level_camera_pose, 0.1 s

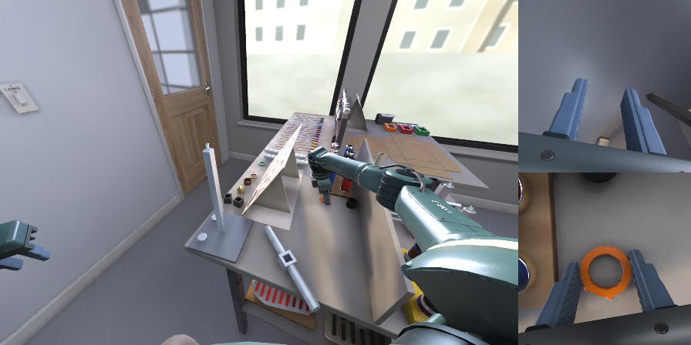R 294 510 559, 34 94 -7, -18 -1 -98, 46. L -507 372 209, -16 94 30, 88 -1 48, 34. Base. Head -22 34. Camera 526, 0 56 83, 100 0 0
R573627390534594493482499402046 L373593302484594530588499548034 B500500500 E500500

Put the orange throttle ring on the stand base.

R573620390534594493482499402036
